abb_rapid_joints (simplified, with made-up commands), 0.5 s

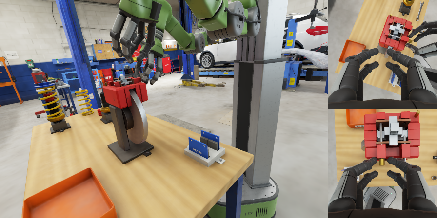R joints -52 15 49 53 136 113 -113, 474 259 261, 35 25 -90, 58 -81 0, 22, tips 19 -19 147, 18 19 146, -18 19 147, -18 -19 147. L joints 43 -8 85 49 100 -153 92, 492 404 348, 42 -32 -85, -61 -80 0, 18, tips 18 17 147, 18 -16 147, -18 -16 146, -18 16 146. Torso joints 739. Base. Camera 430 839 331, -2 -95 -32, -99 6 -11
T_ROB_R: MoveAbsJ [-52.0,14.8,49.0,53.4,136.0,113.2,-112.5], v10, fine, tool0;
T_ROB_R: g_MoveTo 22.1;
T_ROB_R: Set_thumb [18.9,-18.8,146.7];
T_ROB_R: Set_index [18.4,19.3,146.4];
T_ROB_R: Set_middle [-18.4,18.9,146.5];
T_ROB_R: Set_ring [-18.4,-18.9,146.5];
T_ROB_L: MoveAbsJ [43.2,-7.9,84.6,48.5,99.7,-153.1,92.2], v10, fine, tool0;
T_ROB_L: g_MoveTo 17.7;
T_ROB_L: Set_thumb [18.4,17.2,146.6];
T_ROB_L: Set_index [18.4,-16.5,146.5];
T_ROB_L: Set_middle [-18.4,-16.3,146.2];
T_ROB_L: Set_ring [-18.4,16.4,146.3];
Set_torso [739.5];
Set_base [0.0,0.0,0.0];

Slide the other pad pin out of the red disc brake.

T_ROB_R: MoveAbsJ [-51.9,15.0,48.7,53.1,136.2,113.1,-112.5], v10, fine, tool0;
T_ROB_R: g_MoveTo 0.0;
T_ROB_R: Set_thumb [18.9,-10.5,146.7];
T_ROB_R: Set_index [18.4,11.5,146.4];
T_ROB_R: Set_middle [-18.4,9.1,146.6];
T_ROB_R: Set_ring [-18.4,-9.2,146.6];
T_ROB_L: MoveAbsJ [43.1,-7.6,84.4,48.4,99.6,-153.0,92.1], v10, fine, tool0;
T_ROB_L: g_MoveTo 17.8;
T_ROB_L: Set_thumb [18.4,16.9,146.0];
T_ROB_L: Set_index [18.4,-16.6,146.3];
T_ROB_L: Set_middle [-18.4,-16.6,146.3];
T_ROB_L: Set_ring [-18.4,16.7,146.4];
